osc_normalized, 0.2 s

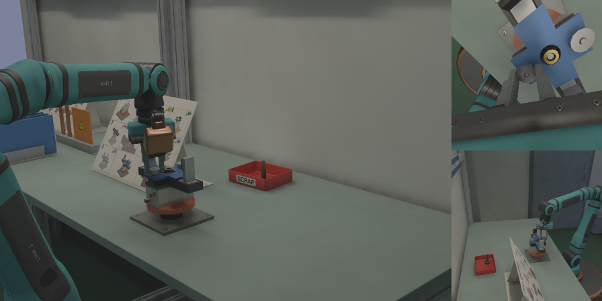R 372 121 152, 0 0 -100, 93 -36 0, 27. Camera -416 -1111 584, 62 74 -26, 76 -65 -4

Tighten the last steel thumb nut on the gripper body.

[0.003, 0.000, 0.000, -0.001, -0.001, -0.581, 1.00]
